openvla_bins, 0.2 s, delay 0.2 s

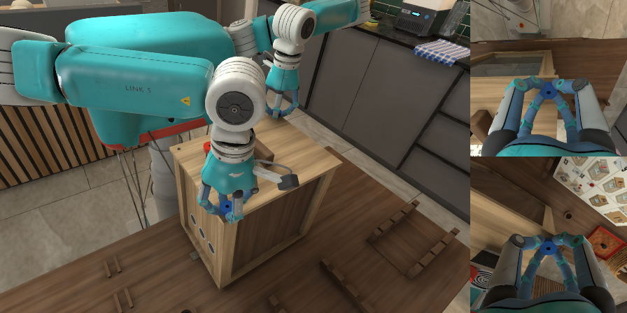R -14 86 452, -8 75 65, -94 17 -31, 19, tips 0 -17 122, 16 0 122, 0 16 122, -16 0 122. L 109 -118 696, -7 75 66, 23 -63 74, 20, tips 0 17 122, 16 0 121, 0 -16 121, -17 0 121. Base. Camera 650, 7 -75 -66

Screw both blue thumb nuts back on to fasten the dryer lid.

128 127 127 128 129 128 9 128 127 129 130 128 130 128 130 130 126 128 130 128 127 128 128 128 129 10 128 129 129 130 128 130 128 127 129 126 128 129 128 128 128
